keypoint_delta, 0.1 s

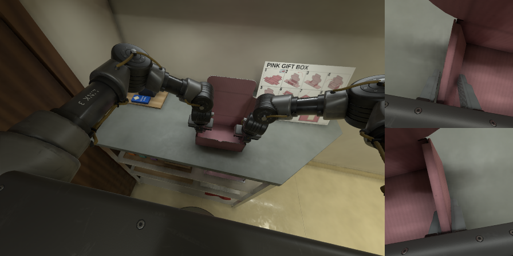R 255 630 392, 7 95 29, 98 -1 -20, 9. L 42 611 435, 3 95 32, 98 3 -20, 33. Base. Head 11 54. Camera 651, 0 81 58, 100 0 0

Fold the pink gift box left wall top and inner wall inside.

R500505499510500499492500503 L497505502495501501504501499 B500500500 E499500
